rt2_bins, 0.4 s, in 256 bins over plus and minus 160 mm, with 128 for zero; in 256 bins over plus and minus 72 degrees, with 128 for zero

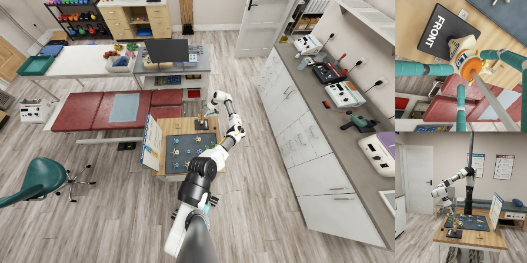R 201 -791 966, 34 15 -93, 84 39 38, 56, tips 0 -18 168, 37 21 200, -37 21 199. Base. Head -69 61. Camera -6 -76 2030, 17 -44 -88, -94 -35 0

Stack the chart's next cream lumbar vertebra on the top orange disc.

0 83 156 128 128 128 128 173 128 128 128 128 128 128 128 128 128 128 128 128 128 128
